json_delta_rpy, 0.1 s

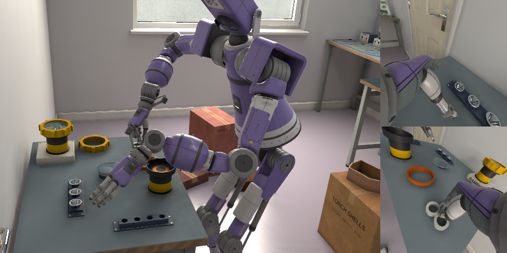R 342 -249 24, -9 19 -98, 90 43 0, 0, tips 15 36 124, 16 54 126, 6 44 66, -10 42 58. L 619 146 87, 58 -39 -72, -56 -83 0, 96, tips 15 22 117, 21 -115 118, 4 -116 119, -13 -117 116. Base. Camera 880 1245 794, -42 -82 -40, -90 43 6

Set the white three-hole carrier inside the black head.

{"right": {"ring": {"ring_x": 0.0, "ring_y": -0.1, "ring_z": 1.0}}, "left": {"position": {"x": 13.9, "y": 2.7, "z": -9.9}, "rotation": {"roll": 0.2, "pitch": 0.3, "yaw": -1.6}}}
